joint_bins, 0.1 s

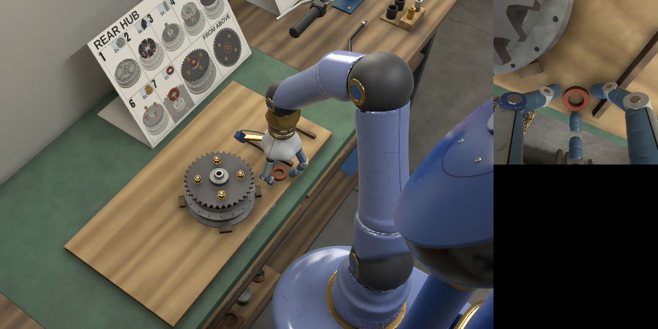R joints 37 18 16 125 -9 38 72, 391 -144 30, 0 0 -100, 5 -100 0, 46, tips 0 -31 147, 27 15 146, -27 15 146. Torso joints 467. Camera -63 538 1157, 37 -46 -80, -77 -63 0

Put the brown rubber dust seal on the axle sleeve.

128 128 128 128 128 128 128 73 128 132 128 125 126 128 131 126 128 128
